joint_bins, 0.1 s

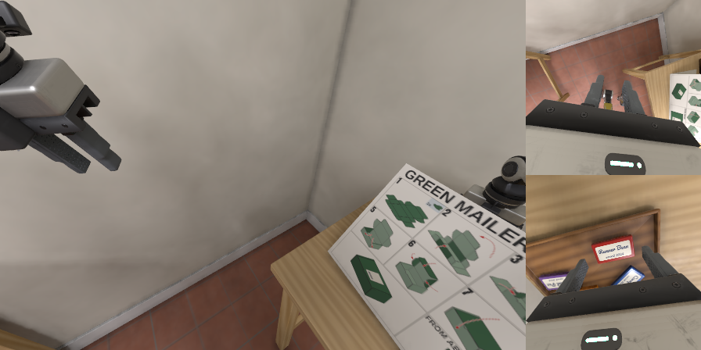R joints 81 64 -109 47 104 -67 41, 446 -596 52, 1 -3 -100, -87 -50 0, 96. L joints 128 63 -91 128 107 -93 67, 356 213 369, 33 -7 -94, 0 -100 7, 34. Torso joints 417. Base. Camera 126 -3 522, 78 -3 -62, -4 -100 0

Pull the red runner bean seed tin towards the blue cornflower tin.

123 125 129 123 131 131 125 224 128 128 128 128 128 128 128 78 128 128 128 128
